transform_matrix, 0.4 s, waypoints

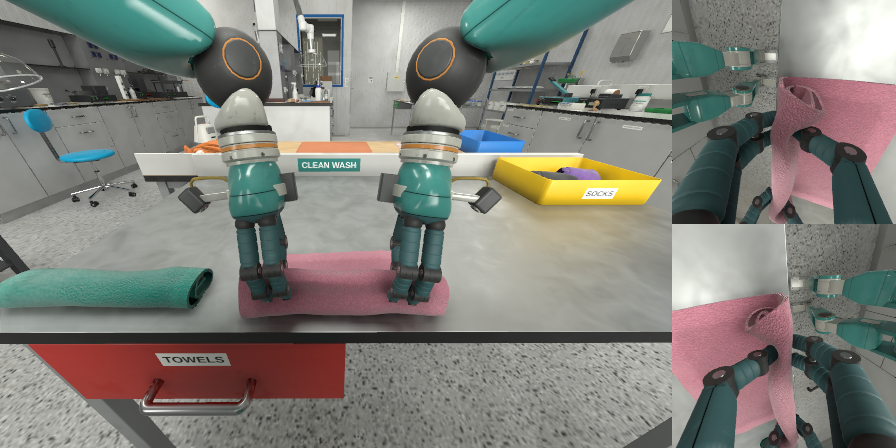R 411 -81 852, -27 11 -96, -96 3 28, 9, tips 0 -13 144, 12 13 147, -12 12 147. L 413 73 853, -27 -12 -95, 96 4 -28, 9, tips 0 14 144, 12 -12 146, -12 -11 146. Base. Head 0 30. Camera 199 0 1063, 87 0 -50, 0 -100 0
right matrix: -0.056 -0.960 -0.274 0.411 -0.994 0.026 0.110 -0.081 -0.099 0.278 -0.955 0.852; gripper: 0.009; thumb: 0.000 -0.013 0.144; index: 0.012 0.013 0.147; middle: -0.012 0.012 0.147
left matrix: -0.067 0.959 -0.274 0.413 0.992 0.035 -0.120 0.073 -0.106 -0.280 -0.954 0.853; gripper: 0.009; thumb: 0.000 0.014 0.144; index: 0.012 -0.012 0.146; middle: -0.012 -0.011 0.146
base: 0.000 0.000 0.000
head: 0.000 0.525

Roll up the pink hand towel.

right matrix: -0.116 -0.840 -0.530 0.425 -0.989 0.049 0.139 -0.082 -0.091 0.541 -0.836 0.849; gripper: 0.000; thumb: 0.000 -0.008 0.142; index: 0.012 0.006 0.144; middle: -0.012 0.006 0.144
left matrix: -0.122 0.840 -0.529 0.429 0.988 0.052 -0.146 0.073 -0.095 -0.540 -0.836 0.849; gripper: 0.000; thumb: 0.000 0.010 0.143; index: 0.012 -0.008 0.145; middle: -0.012 -0.007 0.144
